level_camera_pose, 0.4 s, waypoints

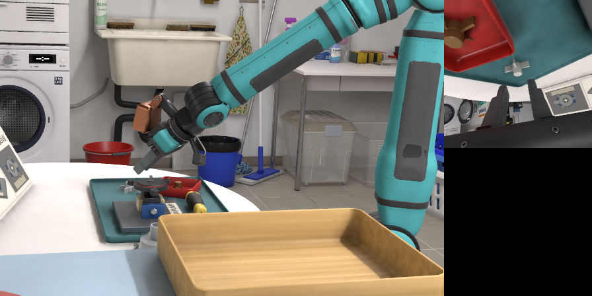R -165 434 1681, -64 72 25, -36 0 -93, 29. Camera 1217, 1 22 98, 100 -5 0
R459609670436572525464500407029

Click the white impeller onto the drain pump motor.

R451618673
